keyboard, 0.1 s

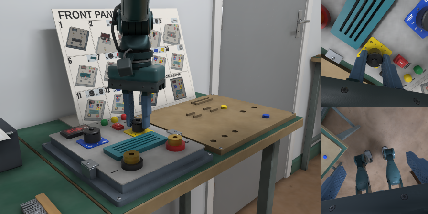R 527 -1 835, 0 100 0, 99 0 15, 110. L -51 225 615, 0 100 0, -92 0 38, 26. Base. Camera 269, 0 30 95, 100 1 0

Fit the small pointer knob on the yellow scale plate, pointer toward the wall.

L> f3 x26
